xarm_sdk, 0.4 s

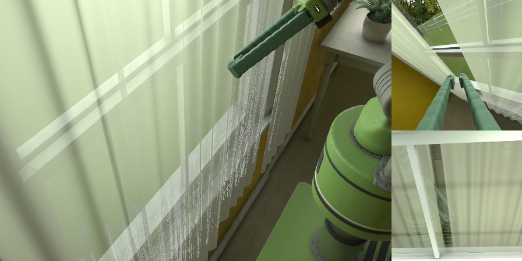R 420 274 1421, 54 58 -61, 51 -80 -31, 16. Camera 112 949 1929, 38 -61 -70, -85 -53 0
arm.set_servo_cartesian([420.4, 274.2, 1421.4, -153.1, -47.2, 12.3])
arm.set_gripper_position(96)

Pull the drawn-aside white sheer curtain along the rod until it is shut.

arm.set_servo_cartesian([422.4, 236.1, 1420.5, -151.4, -45.7, 6.8])
arm.set_gripper_position(59)
